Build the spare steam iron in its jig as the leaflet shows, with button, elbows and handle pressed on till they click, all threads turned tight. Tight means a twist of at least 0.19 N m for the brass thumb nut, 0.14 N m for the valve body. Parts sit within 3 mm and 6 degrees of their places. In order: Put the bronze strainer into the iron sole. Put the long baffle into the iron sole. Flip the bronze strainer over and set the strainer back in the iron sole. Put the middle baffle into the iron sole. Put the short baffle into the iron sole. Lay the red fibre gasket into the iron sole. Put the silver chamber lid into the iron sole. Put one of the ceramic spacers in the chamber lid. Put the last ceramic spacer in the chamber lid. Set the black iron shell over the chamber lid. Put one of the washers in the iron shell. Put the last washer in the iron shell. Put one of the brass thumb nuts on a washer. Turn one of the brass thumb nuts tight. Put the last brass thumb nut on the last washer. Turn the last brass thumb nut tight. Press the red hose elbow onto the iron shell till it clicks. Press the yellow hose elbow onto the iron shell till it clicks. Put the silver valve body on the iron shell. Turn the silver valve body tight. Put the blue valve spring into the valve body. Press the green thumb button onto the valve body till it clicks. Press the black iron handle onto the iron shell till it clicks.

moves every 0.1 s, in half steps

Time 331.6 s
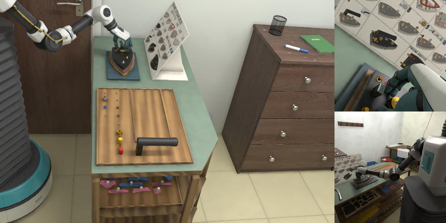C537 R469726668500600500599500512025t517528624i523567626m507568625r490540566l479539560e392692605

R497496447
R503498445m499496499
R517498464
R531498490
R528496521
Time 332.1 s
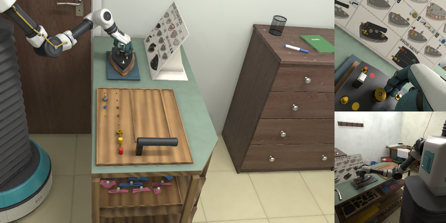C537 R473726658500600500599500512026t515527624i523567626m506567625r490540566l479539560e395693596

R514496538
R500496531
R497496518
R497496508t508504500
Rt510506500
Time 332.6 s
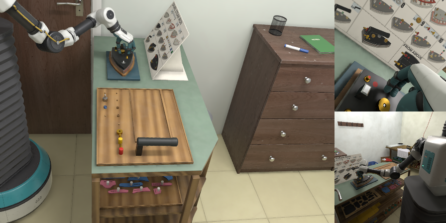C537 R474726663499600500599501512030t508522624i523567626m506567625r490540566l479539560e395691602

Rt511507499
Rt512508499
Rt512509499
R498496520t511511498
R496496538t509513498
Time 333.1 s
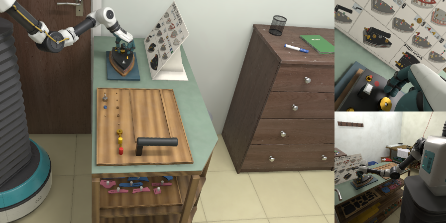C537 R474726664499600500599501512032t517521625i523567626m506567625r490540566l479539560e395691603

R482496534t505513498
R465496511t499507499
R465496480t494497501
R478494461t493494501
R494496450m500499500
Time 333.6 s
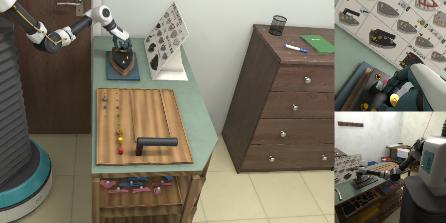C537 R469726666500600501599500512025t517529624i523567626m507571626r490540566l479539560e392693603

R503498445m499496499
R516500460m499494498
R531498484
R529496515i500497499m500500501
R516496537m500501500
